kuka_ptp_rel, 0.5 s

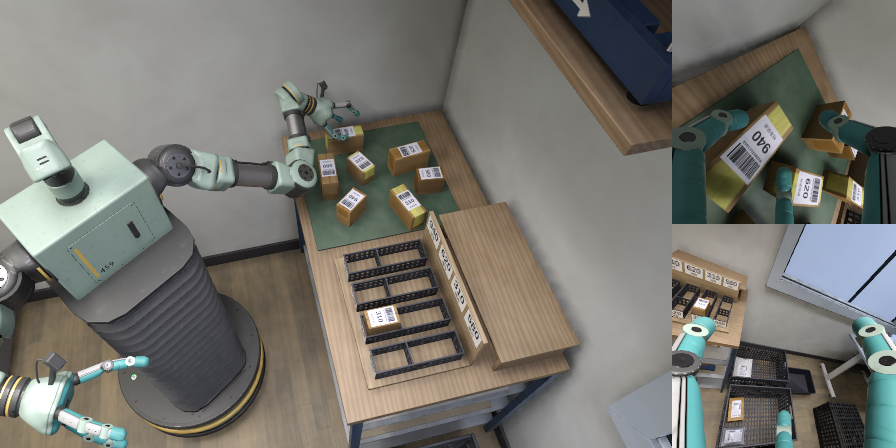R joints 73 56 -27 132 -128 88 -81, 484 -181 483, 73 58 -35, 61 -79 -5, 142, tips 0 -82 147, 71 41 147, -71 41 147. L joints 37 45 116 96 132 126 -121, 76 821 129, 45 63 -63, 37 51 77, 80, tips 0 48 147, 42 -24 147, -41 -24 147. Torso joints 384. Base. Camera 871 -91 1317, -38 41 -83, 74 67 -1

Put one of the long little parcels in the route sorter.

L: PTP_REL {A1 0.41, A2 -0.95, A3 4.09, A4 -2.61, A5 3.44, A6 -5.97, A7 -0.66}
L: GRIP(61.6)
L: SET_thumb({thumb_x 0.0, thumb_y -5.9, thumb_z -0.3})
L: SET_index({index_x -8.7, index_y 5.2, index_z -0.3})
L: SET_middle({middle_x 6.6, middle_y 4.2, middle_z -0.3})
